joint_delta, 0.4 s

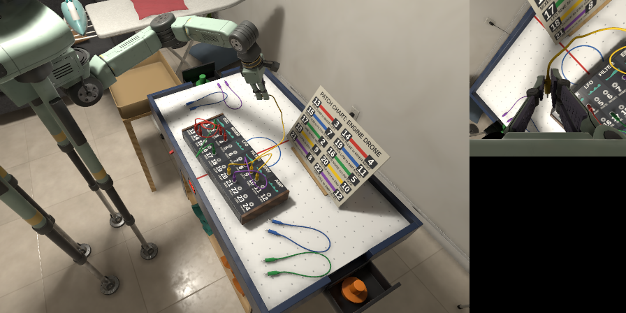R joints 4 101 76 86 97 95 -23, 661 -449 971, 29 -17 -94, -89 -41 -20, 11. Torso joints 612. Base. Camera -47 -921 1660, 48 41 -78, 65 -76 0

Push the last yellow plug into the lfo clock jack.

R486540458679554517185497 T499 B500500500
